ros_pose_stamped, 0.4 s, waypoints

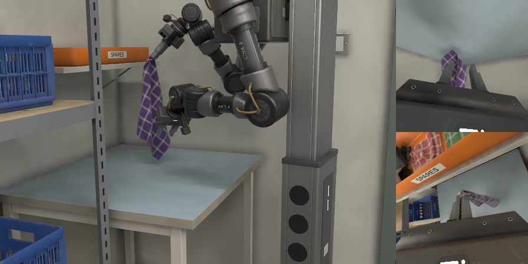R 506 -41 1207, 60 34 -72, 15 -94 -32, 2. L 378 85 944, 62 -39 -68, 62 78 12, 36. Base. Camera -532 1389 1236, 50 -85 -18, -86 -51 -1
right_pose: {position: {x: 0.5064, y: -0.0415, z: 1.2072}, orientation: {x: -0.928, y: -0.019, z: -0.328, w: 0.177}}
right_gripper: {position: 0.0018}
left_pose: {position: {x: 0.3777, y: 0.0846, z: 0.9441}, orientation: {x: 0.324, y: 0.858, z: -0.077, w: 0.390}}
left_gripper: {position: 0.0362}
base: {forward: 0.0000, left: 0.0000, turn_left: 0.000}

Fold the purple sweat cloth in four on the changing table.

right_pose: {position: {x: 0.5115, y: -0.0443, z: 1.2060}, orientation: {x: -0.928, y: -0.017, z: -0.326, w: 0.180}}
right_gripper: {position: 0.0008}
left_pose: {position: {x: 0.3778, y: 0.0848, z: 0.9440}, orientation: {x: 0.327, y: 0.858, z: -0.076, w: 0.388}}
base: {forward: 0.0001, left: 0.0000, turn_left: 0.000}
